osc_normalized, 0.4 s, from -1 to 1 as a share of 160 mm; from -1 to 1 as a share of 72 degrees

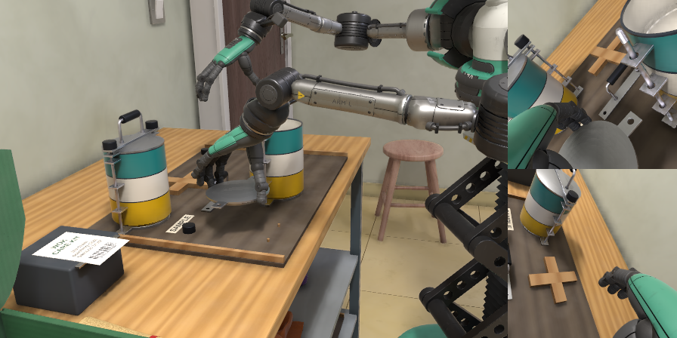R 617 -179 1005, 0 0 -100, 94 35 0, 96, tips 15 -26 115, 22 119 115, 4 120 116, -13 121 113, -28 116 93. L 622 165 902, 1 0 -100, -72 70 0, 96, tips -4 14 118, 23 -107 121, 4 -109 122, -13 -121 112, -29 -117 92. Base. Camera 649 1037 1241, -6 -94 -33, -100 8 -5

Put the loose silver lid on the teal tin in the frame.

[0.000, 0.000, 0.000, 0.000, 0.000, 0.000, -1.00, 0.000, 0.000, 0.000, 0.000, 0.000, 0.000, 0.000, 0.000, 0.000, 0.000, 0.000, 0.000, 0.000, 0.000, 0.000, -0.042, -0.077, 0.569, -0.001, -0.004, 0.012, -0.92, 0.000, 0.000, 0.000, 0.000, 0.008, 0.001, 0.000, 0.007, -0.002, 0.000, 0.000, 0.000, 0.000, 0.000, 0.000, 0.000, 0.000, 0.000]
